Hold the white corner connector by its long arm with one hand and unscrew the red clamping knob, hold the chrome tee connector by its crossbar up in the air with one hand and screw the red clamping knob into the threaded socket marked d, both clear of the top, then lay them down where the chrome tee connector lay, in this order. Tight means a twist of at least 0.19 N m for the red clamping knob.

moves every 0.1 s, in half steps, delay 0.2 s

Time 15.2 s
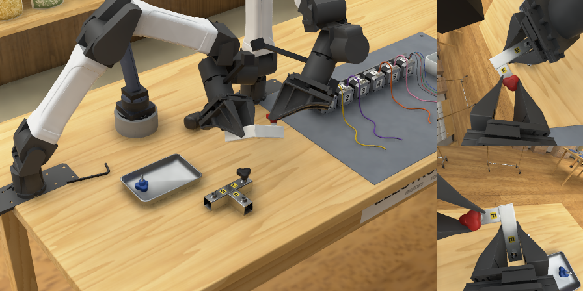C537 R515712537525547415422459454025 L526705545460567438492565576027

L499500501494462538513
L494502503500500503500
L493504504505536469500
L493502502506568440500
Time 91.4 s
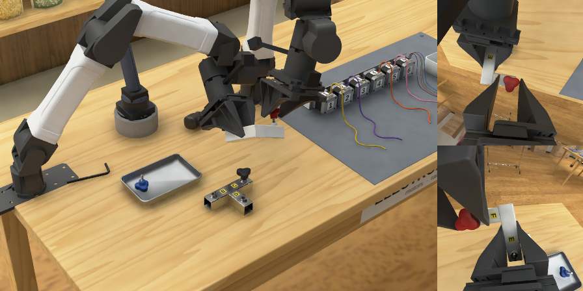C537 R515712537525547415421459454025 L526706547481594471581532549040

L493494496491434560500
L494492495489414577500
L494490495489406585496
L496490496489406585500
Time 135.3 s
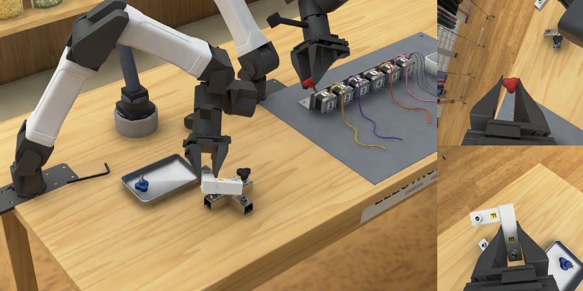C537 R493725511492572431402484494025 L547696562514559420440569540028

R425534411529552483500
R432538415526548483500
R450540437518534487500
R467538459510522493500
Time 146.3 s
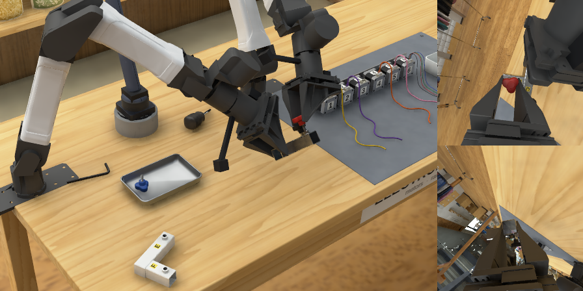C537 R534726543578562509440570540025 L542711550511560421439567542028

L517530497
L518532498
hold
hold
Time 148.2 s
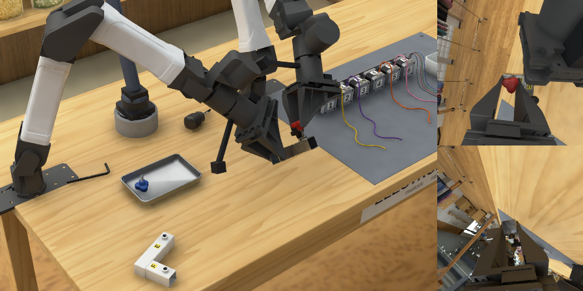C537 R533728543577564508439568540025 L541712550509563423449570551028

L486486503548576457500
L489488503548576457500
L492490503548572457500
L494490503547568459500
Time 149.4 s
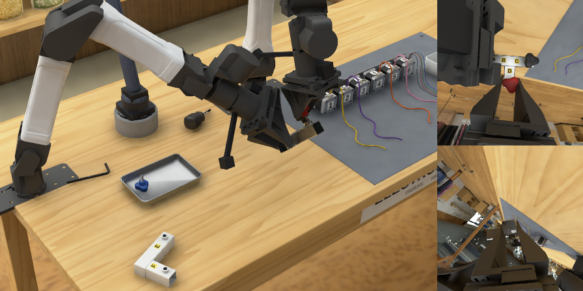C537 R537724546581557513443572541025 L542710555521595478569502572027

hold
hold
L482488502493476504500
L479488499486450509500
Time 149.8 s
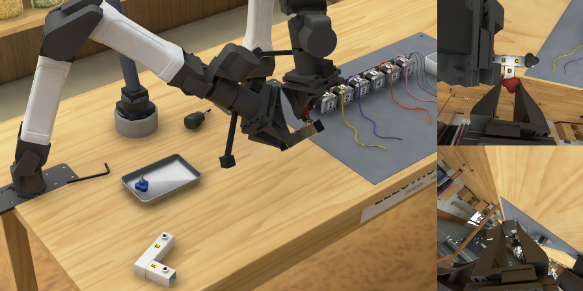C537 R537723547582556513444572541025 L542709555521595478569501572027

L479492497470432527500
L481498491452426546500
L480500489444426554500
L483502489443426556500
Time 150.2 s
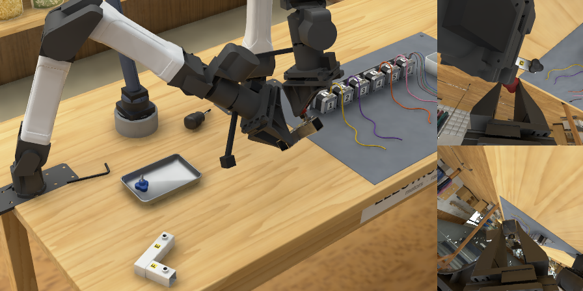C537 R537723547581556514443572541025 L541708555521594472541517590027

L488502489443426556500
L494502489441426554500
L497500492444430552500
L498500493448434547500
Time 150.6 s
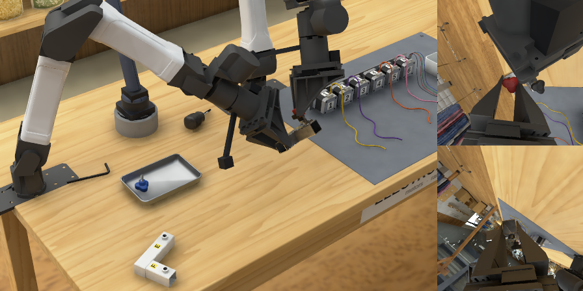C537 R536725547580559513442570541025 L541708553512582445482557580027

L498502496462452535500
L500504497474468522500
L499506499486484512500
hold
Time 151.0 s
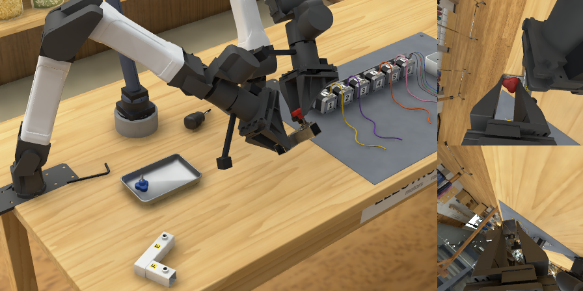C537 R535725546580559512442570541025 L541708552518566427439566544027

hold
L497500503514516488500
L496494507529532475500
L492494506543552463500
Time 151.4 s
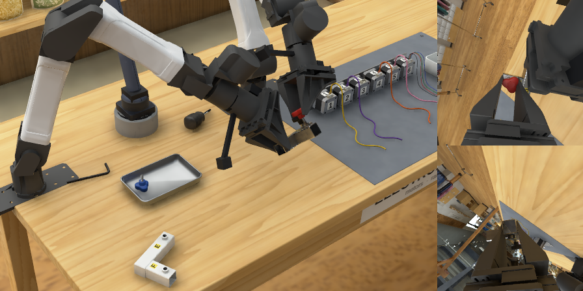C537 R535725545580559511442571541025 L542708552520563425435566538027

L493498504551566457500
L497502503555572456500
L496504504558576453500
L496504504558576453500
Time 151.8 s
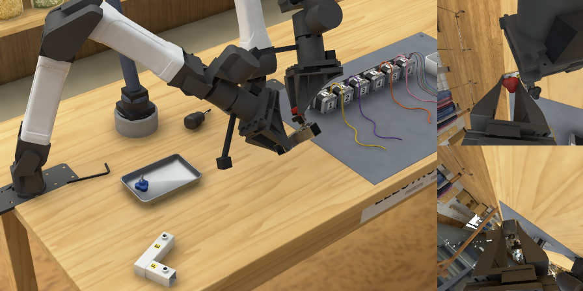C537 R535725546580559512442570541025 L541707553513579441475561575027

L497506506558576453500
L502506504555572456500
L503504506551566460500
L501502501540550469500
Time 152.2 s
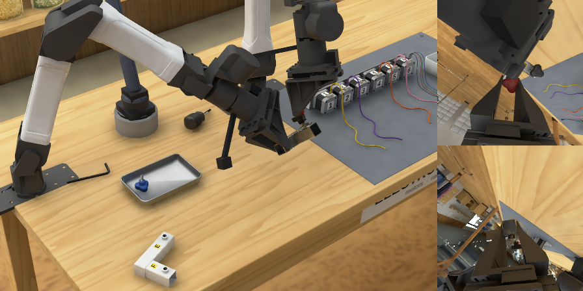C537 R535725546580559512442570541025 L540708554518593467535525590027

L499500501526534478500
L497496503514518488500
L496490504
L496488504501502499500
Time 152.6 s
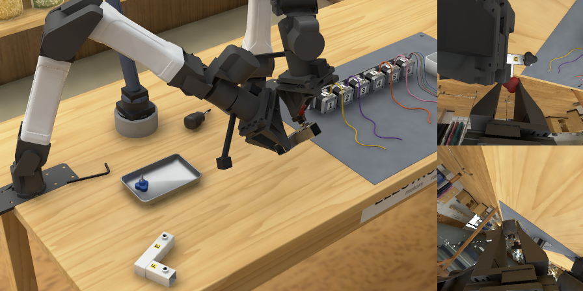C537 R535725546580559512442571541025 L540709554529594483564495577027

L493490504
hold
hold
L500494500
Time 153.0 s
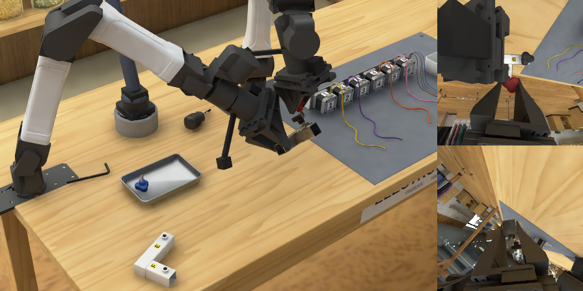C537 R535725546580559512442571541025 L539707555529594484565493576027

hold
L500494500496498502500
L497496497482482513500
L493498496464462530500
L497498497449438543500
L500496494438420552500
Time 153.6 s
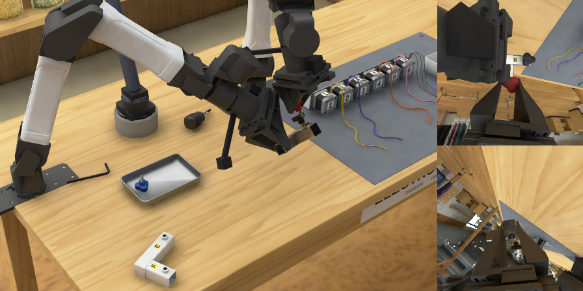C537 R535725546580559512442571541025 L539707555526595481562499578027

L503496491433412558500
L503496491431410559500
L504498493437416556500
L508500494441422552500
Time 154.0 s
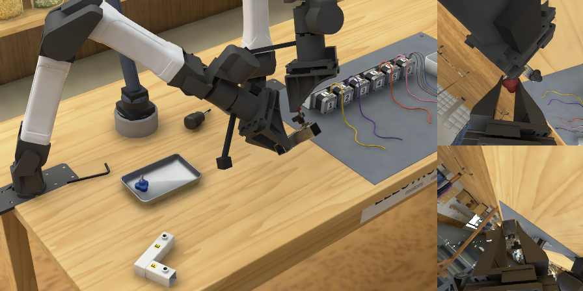C537 R535725546580559512442571541025 L539707554512588453509546588027

L510500495455440540500
L507502498470460527500
L506500497484478515500
hold
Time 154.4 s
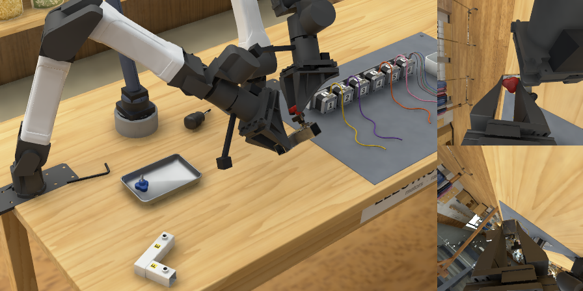C537 R535725546580559512442571541025 L540706553515569429449567554027

hold
hold
L500504500
L501506499500502500500
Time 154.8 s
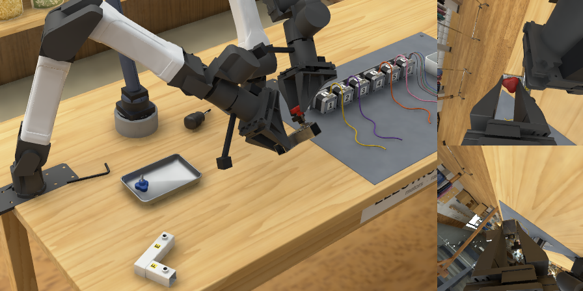C537 R535725546580559512442571541025 L541706552518565426440567544027

L500508497
L503508497
L504506498
L506504497
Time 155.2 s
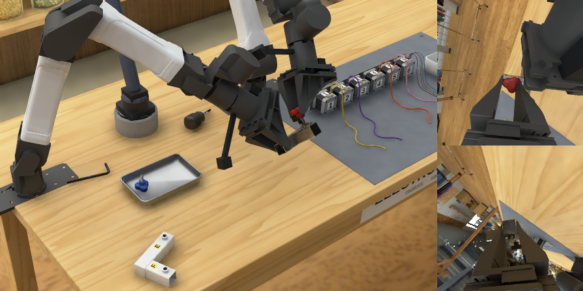C537 R535725546580559512442571541025 L541708552517565426440567544027

hold
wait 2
L506502497
L508500497
L510498498
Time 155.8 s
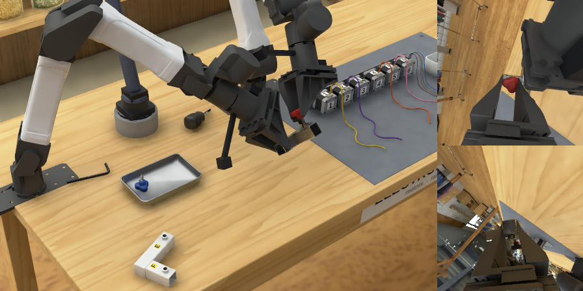C537 R535725545580559511442571541025 L541708552517565426440567544027

L511498497
hold
hold
hold
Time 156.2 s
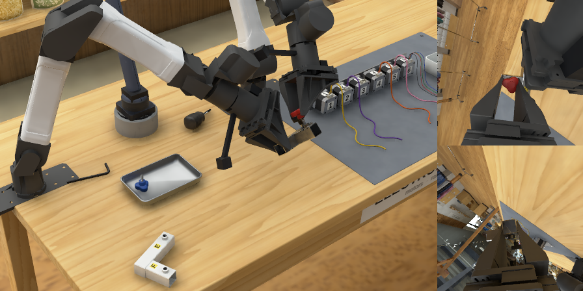C537 R535725545580559511442571541025 L541708552516565426440566545027

L507494501
L504492501
L504492501
L503494500500498500500
hold
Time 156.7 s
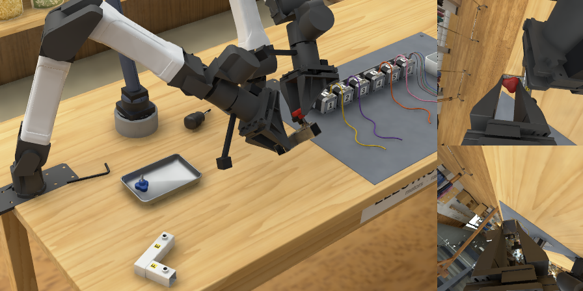C537 R535725546580559512442570541025 L542708552516565426440566545027

hold
L501498499499496501500
L500502497500498500500
L500504497511512491500
L499506499523532481500
L496508499538552467500
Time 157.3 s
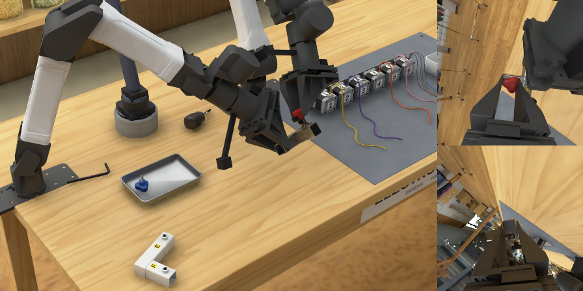C537 R535725546580559512442570541025 L542708552517566426440566546027

L494510500547564459500
L497510503552570456500
L497510503554572454500
L497510503554572454500
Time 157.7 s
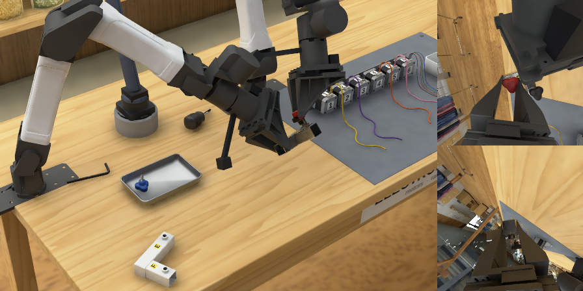C537 R535725545580559511442570541025 L541709551510580441480560577027

L500510503554570454500
L502510504552568456500
L502508504548562460500
L503508503536546470500
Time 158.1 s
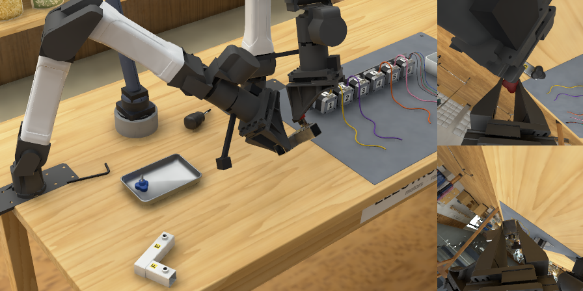C537 R535725545580559511442570541025 L540710552516593467538525589027

L503506500525532479500
L500502500514516488500
L497498500
L494494503
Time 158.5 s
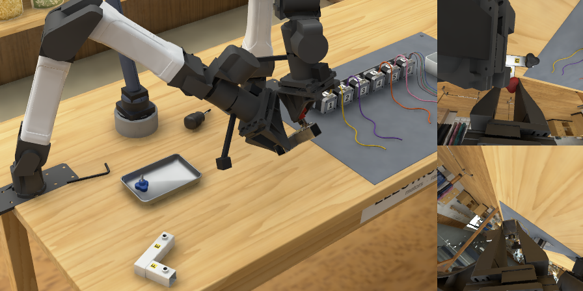C537 R535725545580559511442570541025 L541711553526595481566497575027

L492492503
L492492503
hold
L492494500
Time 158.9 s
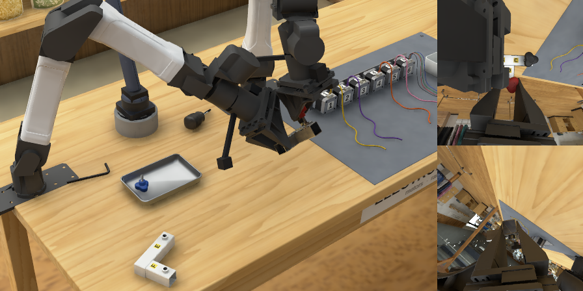C537 R536725546580559512442570541025 L541710554528595483566494575027

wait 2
L494498497
L497504494
hold
R524446506 L496502493495496506515
L496500493485480522500
L494498495473460541500
L498494496455438551500
L498490496440420556500
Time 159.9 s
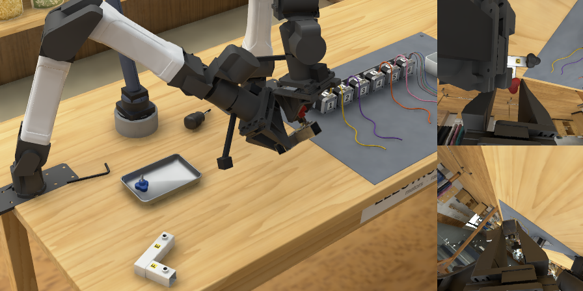C537 R536725546580559512442570541025 L540711554523595481563500578042

L498488496434412559500
L500488494434412559500
L501492496438416555500
L503496500444420552500
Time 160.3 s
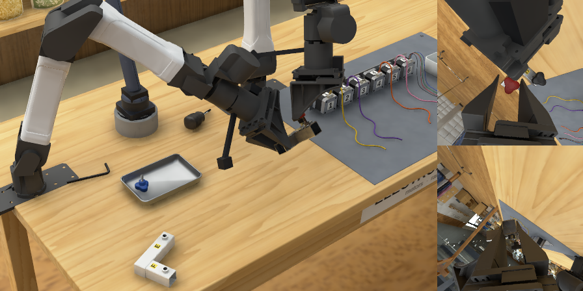C537 R536725546580559512442570541025 L540709553504588453509547588042

L503498500456438541500
L503498500470460527500
L504498501484478515500
hold
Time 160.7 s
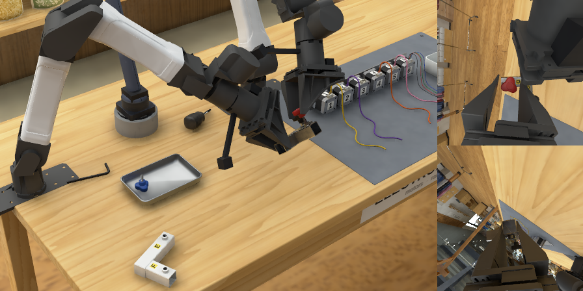C537 R536725546580559512442570541025 L540708552510566426449567554042

hold
L497506500514522485483
L496510502530544471500
L496508502548568457500
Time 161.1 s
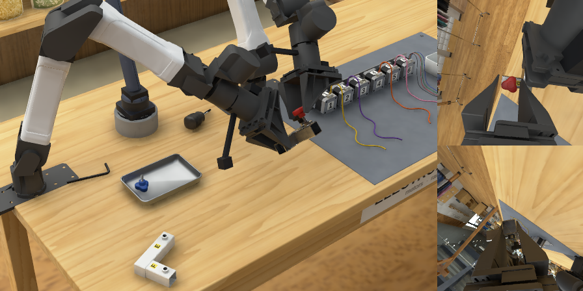C537 R536725546580559512442570541025 L541707552513562422439567543042

L493510504562582448500
L497508506566588444500
L500506506566590441496
L503506506563586444500
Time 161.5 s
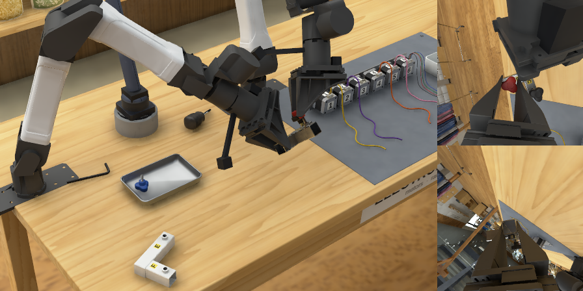C537 R535725546580559512442570540025 L540709552503580440484559579028

L503504503558580450500
L504502501544562462500
L504500498529542472512
L503498497512520487500
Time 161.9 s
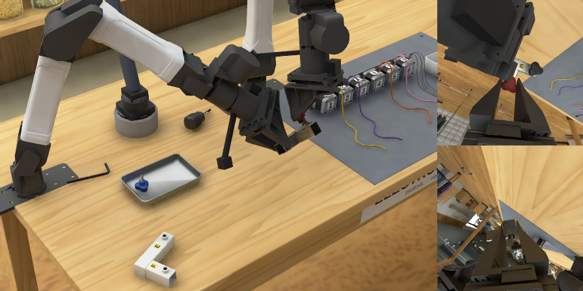C537 R536725546580559512442570541025 L540710554513596476551514585028

hold
hold
hold
L500500494485480510500
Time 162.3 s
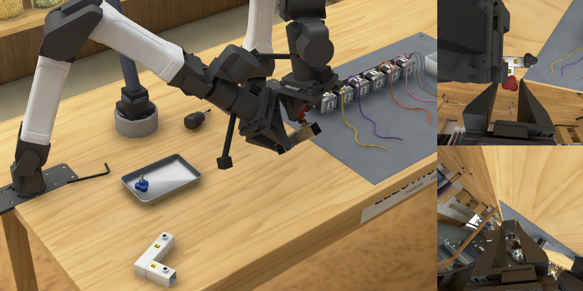C537 R536725546580559512442571541025 L541710554521597486567497574040

L500500494468458525500
L498498496452434543500
L496494496441420552500
L497490494434412556500
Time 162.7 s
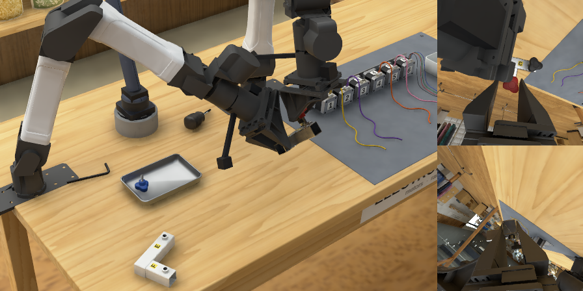C537 R536725546580559512442571541025 L541710553513596475551515585040

L498492496436410557500
L501494496437414556500
L501498499442420553500
L500498500455440540500
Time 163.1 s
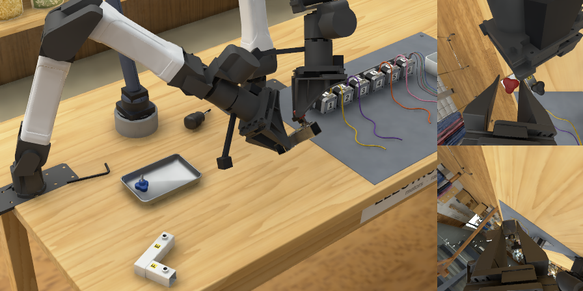C537 R536725546580559512442571541025 L540709552504580440482560578040

L500500500471464525485
L501502501499498501500
L499506501525532479500
L494506503547564459500
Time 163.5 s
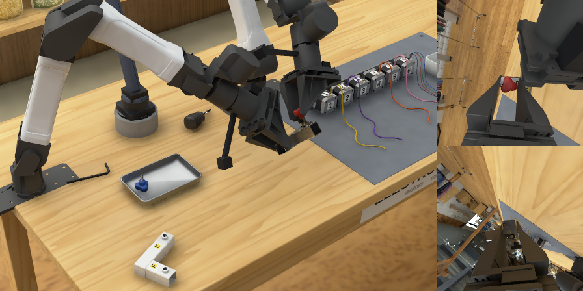C537 R536725546580559512442570540025 L541708552511563423444568547028

L494506503559582448500
L497506506566590444497
L500506506566592444500
L502504504562586445500
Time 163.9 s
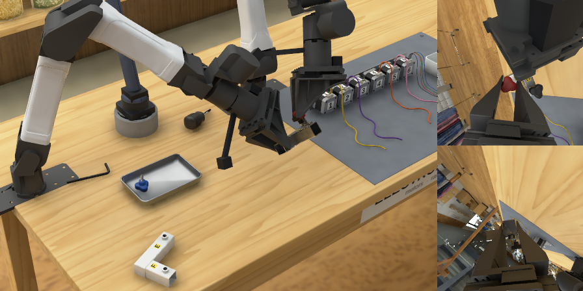C537 R536725546580559512442571541025 L540710553503583445494555583028

L503502503556578451500
L503500500544562462500
L501500496526538475512
L498498493499500499500
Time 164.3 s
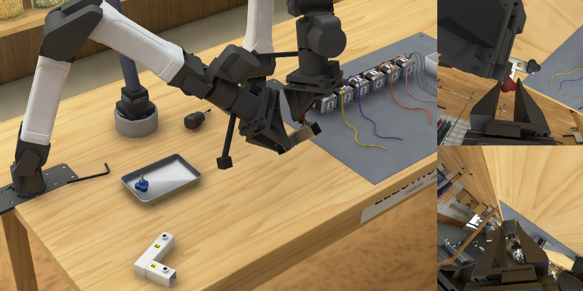C537 R536725546580559512442571541025 L541711554515597480557508582028

L497496489472466521500
L495496490452438540500
L496494493440418553500
L498492496436410557500
